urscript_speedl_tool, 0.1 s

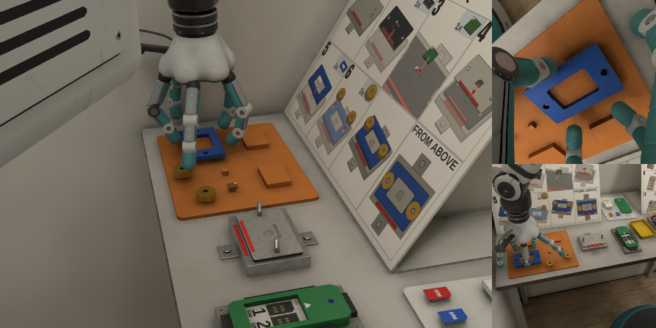R -70 391 779, 0 100 0, 97 0 24, 72, tips 0 -39 147, 78 -25 146, 28 38 147, -27 38 147, -111 -36 130. Camera 427, -1 50 87, 100 1 0

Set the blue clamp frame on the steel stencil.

speedl(in_tool([-0.002, 0.003, 0.034, 0.00, 0.00, 0.00]), a=5)
rq_move(137)
set_thumb([0.000, 0.000, 0.000])
set_index([0.000, 0.000, 0.000])
set_middle([0.000, 0.000, 0.000])
set_ring([0.000, 0.000, 0.000])
set_little([0.000, 0.000, 0.000])
